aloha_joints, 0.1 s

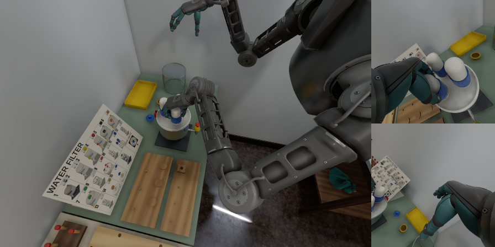R joints 20 17 5 131 33 -99 -3, 509 -244 1254, 24 9 -97, 91 33 25, 96, tips 15 -12 123, 21 106 124, 4 106 125, -13 107 122. L joints 38 30 -64 112 15 -85 66, 487 53 1024, -2 -1 -100, -100 1 2, 45, tips 15 -16 125, 21 -76 125, 3 -76 125, -12 -70 122. Torso joints 531. Base. Camera 374 519 1638, 8 -56 -82, -98 -19 3
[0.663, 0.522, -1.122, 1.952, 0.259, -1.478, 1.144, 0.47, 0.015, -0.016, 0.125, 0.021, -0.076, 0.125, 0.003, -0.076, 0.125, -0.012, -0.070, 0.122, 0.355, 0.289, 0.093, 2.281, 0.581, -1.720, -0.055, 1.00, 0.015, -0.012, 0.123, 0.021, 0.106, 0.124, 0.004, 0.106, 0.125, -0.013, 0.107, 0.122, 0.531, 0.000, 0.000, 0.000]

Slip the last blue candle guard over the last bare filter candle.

[0.647, 0.521, -1.130, 1.933, 0.240, -1.449, 1.148, 0.32, 0.016, -0.028, 0.123, 0.020, -0.068, 0.124, 0.004, -0.072, 0.124, -0.012, -0.070, 0.122, 0.355, 0.289, 0.093, 2.280, 0.581, -1.720, -0.055, 1.00, 0.015, -0.012, 0.123, 0.021, 0.106, 0.124, 0.004, 0.106, 0.125, -0.013, 0.107, 0.122, 0.531, 0.000, 0.000, 0.000]
